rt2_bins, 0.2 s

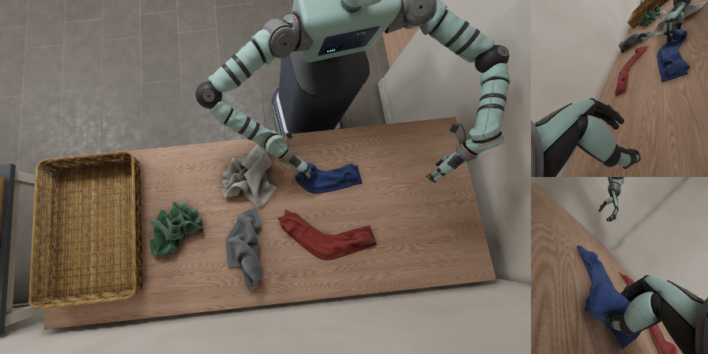R 491 -216 24, 32 25 -91, 72 56 41, 10, tips 13 29 104, 18 51 105, 4 52 105. L 608 226 151, 0 -1 -100, -64 77 0, 46, tips 13 -10 105, 18 -69 106, 3 -69 106. Base. Camera 700 -414 1186, -19 3 -98, 22 98 -1

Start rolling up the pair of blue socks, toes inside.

0 129 129 129 121 137 130 255 128 128 128 128 128 128 128 128 128 128 128 128 128 128 128 110 128 128 128 128 128 128 128 128 128 128 128 128
